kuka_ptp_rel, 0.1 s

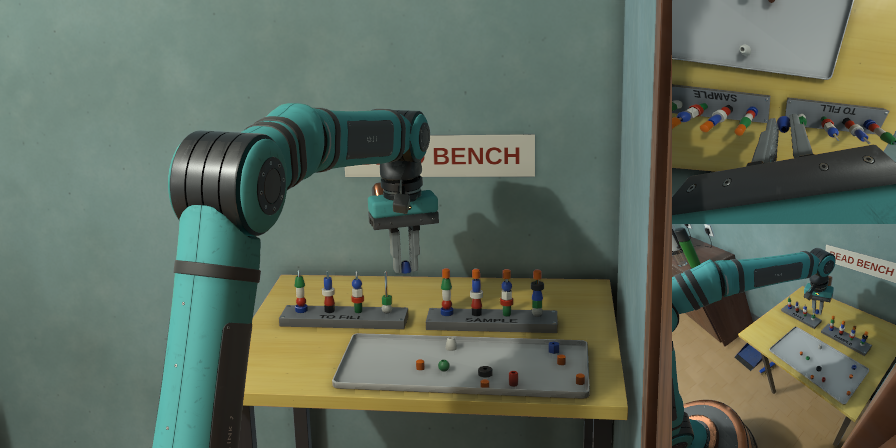R joints 32 17 85 -1 78 -34, 705 -411 119, -1 -1 -100, -3 100 -1, 18. Camera -1025 -99 757, 95 -11 -30, -13 -99 -5

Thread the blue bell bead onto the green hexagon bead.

PTP_REL {A1 -0.77, A2 0.31, A3 -0.48, A4 -0.13, A5 -0.03, A6 1.96}
GRIP(12.8)
